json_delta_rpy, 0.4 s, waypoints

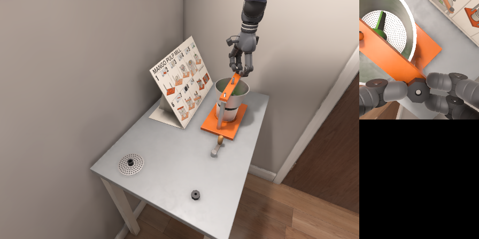R 906 -393 198, 1 0 -100, 90 -44 1, 21, tips 0 -26 159, 15 18 160, -15 18 160. Base. Camera 453 280 618, 59 -44 -68, -60 -80 -1

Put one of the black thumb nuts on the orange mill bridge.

{"arm": {"position": {"x": -0.1, "y": -1.8, "z": 2.3}, "rotation": {"roll": -0.4, "pitch": 0.2, "yaw": 33.0}, "grip": 0.23, "thumb": {"thumb_x": 0.0, "thumb_y": -4.0, "thumb_z": 0.0}, "index": {"index_x": 0.0, "index_y": 8.0, "index_z": 0.0}, "middle": {"middle_x": 0.0, "middle_y": 9.0, "middle_z": 0.0}}, "base": {"forward": 0.1, "left": 0.0, "turn_left": 0.0}}
